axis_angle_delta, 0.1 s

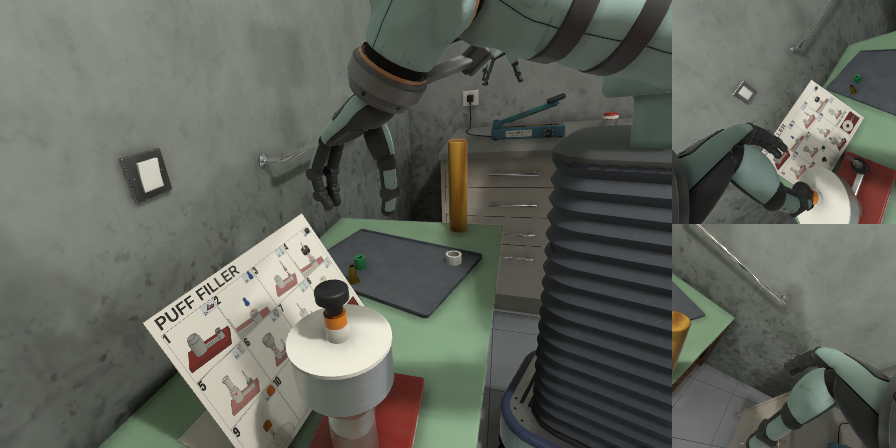R 377 -222 398, 0 0 -100, 100 0 0, 81, tips 13 -10 103, 18 89 104, 3 90 105. L 185 683 361, 0 2 -100, -100 -4 0, 58, tips 13 -4 104, 17 -75 105, 4 -74 105. Base. Camera -59 957 489, 66 -65 -38, -73 -67 -13

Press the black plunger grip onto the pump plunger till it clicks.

done
